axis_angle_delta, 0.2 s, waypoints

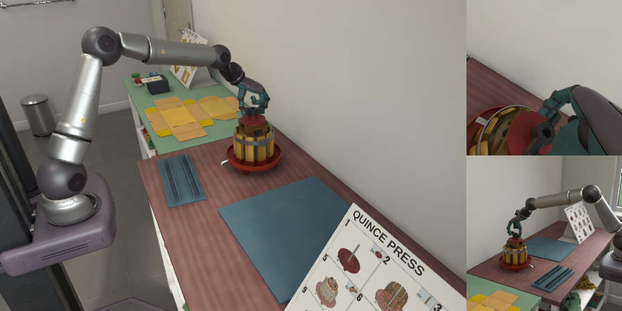R 685 195 222, 0 1 -100, 100 -8 0, 53, tips 8 13 124, 23 79 125, 9 82 126, -10 41 64, -21 39 58. Base. Camera 211 -824 736, 30 79 -53, 92 -39 -5

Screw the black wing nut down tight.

position: -0.1 -0.1 0.8; rotation: 0.00 0.01 1.00 12.0; gripper: 6.2; thumb: 0.7 -0.6 0.0; index: 0.0 0.7 0.0; middle: -0.2 0.4 -0.1; ring: 0.0 0.0 0.1; little: 0.0 0.0 0.1
base: 0.0 0.0 0.0
